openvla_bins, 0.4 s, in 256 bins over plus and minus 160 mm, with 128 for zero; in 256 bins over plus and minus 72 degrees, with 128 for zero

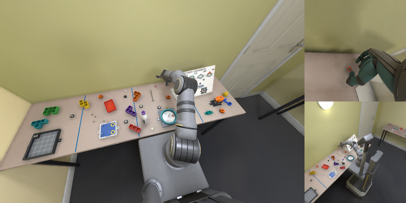R 151 -168 961, 0 57 82, 60 -66 45, 18, tips 13 18 90, 14 61 91, 5 36 62. Base. Camera 716, 0 -57 -82

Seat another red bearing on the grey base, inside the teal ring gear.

128 135 138 128 127 128 58 128 128 128 128 128 128 128 128 128 128 128 128
